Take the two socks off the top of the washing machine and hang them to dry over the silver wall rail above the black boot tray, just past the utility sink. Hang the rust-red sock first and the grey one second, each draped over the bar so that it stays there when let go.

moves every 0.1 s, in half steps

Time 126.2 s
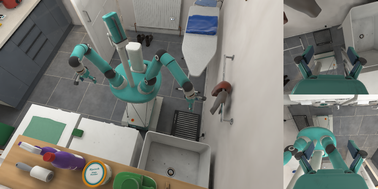C561 R372746416500600500403500526096e363724477 L567791376532593482451500413096e510723446

hold
hold
hold
hold
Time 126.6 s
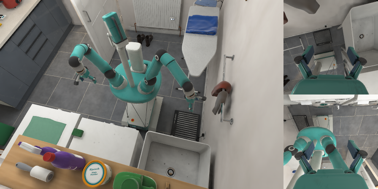C561 R372746416500600500403500526096e363724477 L567791376532593482451500413096e510723446

hold
hold
hold
hold
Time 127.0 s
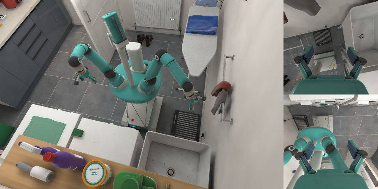C561 R372746416500600500403500526096e363724477 L567791376532593482451500413096e510723446

hold
hold
hold
hold
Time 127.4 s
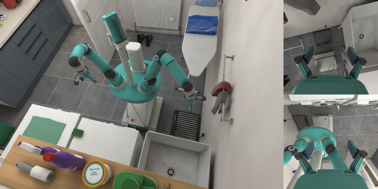C561 R372746416500600500403500526096e363724477 L567791376532593482451500413096e510723446

hold
hold
hold
hold
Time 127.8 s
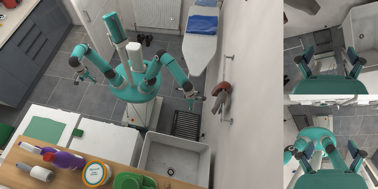C561 R372746416500600500403500526096e363724477 L567791376532593482451500413096e510723446

hold
hold
hold
hold
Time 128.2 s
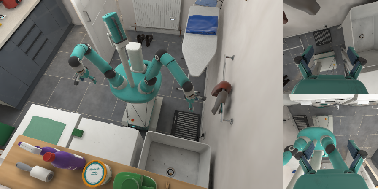C561 R372746416500600500403500526096e363724477 L567791376532593482451500413096e510723446

hold
hold
hold
hold
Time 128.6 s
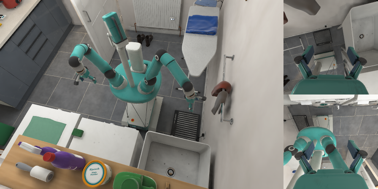C561 R372746416500600500403500526096e363724477 L567791376532593482451500413096e510723446

done
